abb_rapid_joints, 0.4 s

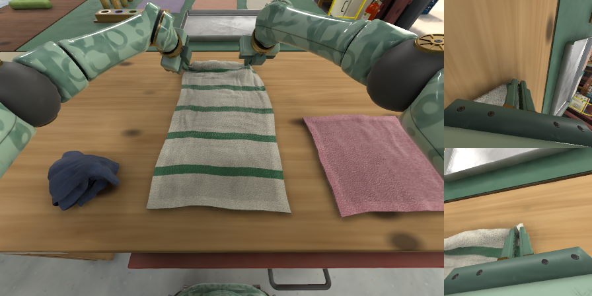R joints 113 8 -102 41 99 -56 49, 844 -94 827, 62 14 -77, 13 -99 -7, 8. L joints 107 16 -85 53 -133 66 -83, 831 129 822, 62 -11 -77, 73 -27 63, 6. Torso joints 127. Base. Head 0 54. Camera 245 0 1144, 58 0 -81, 0 -100 0
T_ROB_R: MoveAbsJ [113.4,7.5,-102.4,41.3,98.6,-56.1,49.1], vmax, fine, tool0;
T_ROB_R: g_MoveTo 7.9;
T_ROB_L: MoveAbsJ [106.6,15.9,-85.4,52.7,-133.4,65.8,-83.2], vmax, fine, tool0;
T_ROB_L: g_MoveTo 6.1;
Set_torso [126.9];
Set_base [0.0,0.0,0.0];
Set_head [0.1,54.5];

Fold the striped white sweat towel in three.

T_ROB_R: MoveAbsJ [113.1,11.7,-102.2,44.0,95.1,-52.4,44.6], vmax, fine, tool0;
T_ROB_R: g_MoveTo 37.7;
T_ROB_L: MoveAbsJ [105.7,13.4,-83.2,46.3,-133.9,60.0,-81.4], vmax, fine, tool0;
T_ROB_L: g_MoveTo 24.1;
Set_base [0.0,0.1,0.0];
